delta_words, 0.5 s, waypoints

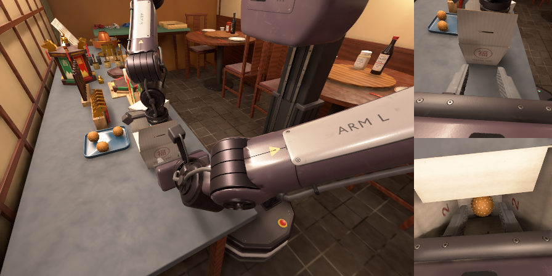R -153 438 506, -3 100 6, -48 -6 88, 50. L -86 341 348, -42 47 78, 88 0 48, 46. Base. Camera 1237, 1 61 79, 100 -2 0

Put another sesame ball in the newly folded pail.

R left 20 up 90 near 20 tipaway 0 open 6 L away 1 tipaway 0 B500500500
